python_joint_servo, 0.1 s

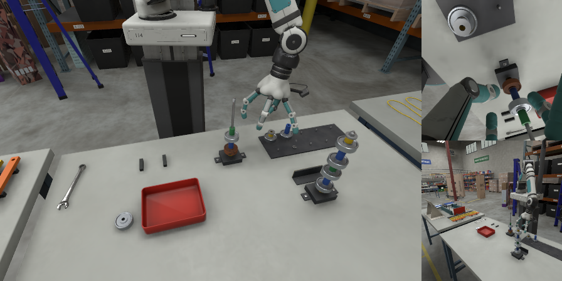R joints -58 46 101 -23 41 130, 384 403 128, 17 -22 -96, 58 -77 28, 68, tips 0 4 139, 110 -36 130, 36 50 146, -36 49 147, -110 -36 130. Torso joints 767. Base. Camera 999 274 575, -74 -6 -67, -7 100 -1
arm.servo_j([-1.019, 0.811, 1.757, -0.405, 0.716, 2.273])
arm.gripper.move(0.068)
arm.move_thumb(0.000, 0.004, 0.139)
arm.move_index(0.110, -0.036, 0.130)
arm.move_middle(0.036, 0.050, 0.146)
arm.move_ring(-0.036, 0.049, 0.147)
arm.move_little(-0.110, -0.036, 0.130)
torso.move(0.767)
base.move(0.000, 0.000, 0.000)

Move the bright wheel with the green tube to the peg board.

arm.servo_j([-0.941, 0.766, 1.829, -0.443, 0.679, 2.235])
arm.move_index(0.111, -0.036, 0.129)
arm.move_middle(0.036, 0.050, 0.147)
arm.move_little(-0.111, -0.036, 0.129)
